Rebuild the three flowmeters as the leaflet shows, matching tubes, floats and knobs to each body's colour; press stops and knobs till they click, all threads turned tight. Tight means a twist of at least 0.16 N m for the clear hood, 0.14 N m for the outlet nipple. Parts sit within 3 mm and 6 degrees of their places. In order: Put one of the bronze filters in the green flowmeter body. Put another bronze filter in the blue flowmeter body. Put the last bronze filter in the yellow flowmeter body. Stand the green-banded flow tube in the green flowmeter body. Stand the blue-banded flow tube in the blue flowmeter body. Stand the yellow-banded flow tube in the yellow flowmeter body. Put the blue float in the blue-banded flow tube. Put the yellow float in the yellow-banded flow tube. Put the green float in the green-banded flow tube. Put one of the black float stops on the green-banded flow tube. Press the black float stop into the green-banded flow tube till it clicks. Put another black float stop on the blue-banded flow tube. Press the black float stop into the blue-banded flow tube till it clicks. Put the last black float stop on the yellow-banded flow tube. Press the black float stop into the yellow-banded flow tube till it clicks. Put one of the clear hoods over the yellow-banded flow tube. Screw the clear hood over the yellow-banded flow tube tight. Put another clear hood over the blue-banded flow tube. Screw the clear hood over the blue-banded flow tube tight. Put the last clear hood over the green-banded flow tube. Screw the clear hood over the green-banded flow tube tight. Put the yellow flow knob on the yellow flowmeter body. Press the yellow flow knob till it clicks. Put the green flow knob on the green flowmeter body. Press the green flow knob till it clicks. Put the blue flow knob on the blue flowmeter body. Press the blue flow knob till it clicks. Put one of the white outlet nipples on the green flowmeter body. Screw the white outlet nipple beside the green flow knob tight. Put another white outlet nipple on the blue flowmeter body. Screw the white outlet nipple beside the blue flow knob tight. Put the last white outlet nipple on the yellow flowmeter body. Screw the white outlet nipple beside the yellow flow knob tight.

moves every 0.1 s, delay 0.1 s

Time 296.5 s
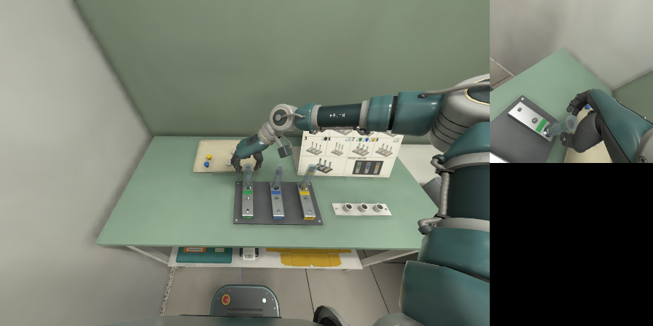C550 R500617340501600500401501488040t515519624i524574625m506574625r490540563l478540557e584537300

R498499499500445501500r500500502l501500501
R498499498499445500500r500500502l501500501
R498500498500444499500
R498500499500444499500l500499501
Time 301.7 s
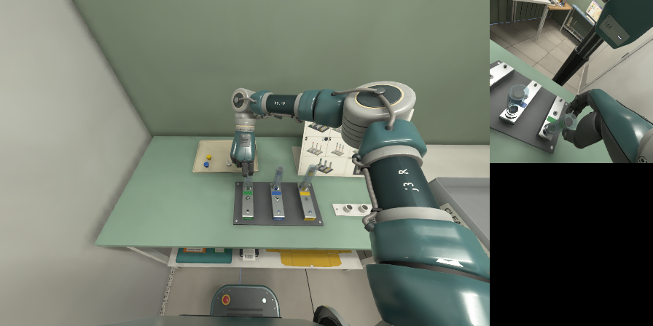C550 R500618340500600500484500401025t514527625i524567624m506567624r490543556l478541551e556547313

R498498495500541500500
R498498495500540501500t504518495
R498499496500540501500
R497499496500532501500t506518495
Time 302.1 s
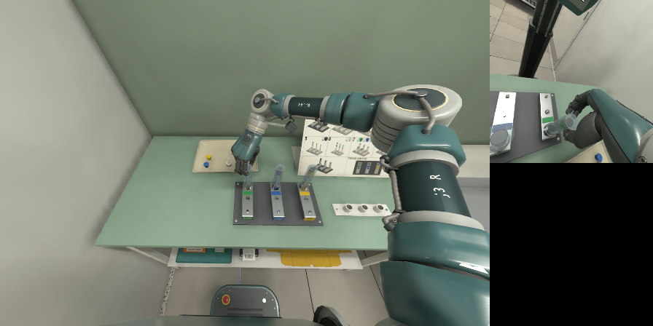C550 R500618340501600499432500426024t511528624i524567624m506568624r490543556l478541551e569546309

R497498496501522501500t508518495m500496499
R497498496501515501500t511518495
R497499496501514500500
R498499495500514500500t512518495
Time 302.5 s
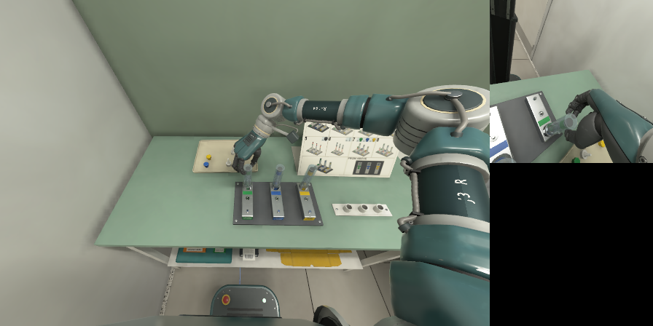C550 R500618340500600499413500451024t509528624i524567624m506567624r490543556l478541551e577544305

R499499498500499500500t513518495
hold
Rt513518495i499496499
hold
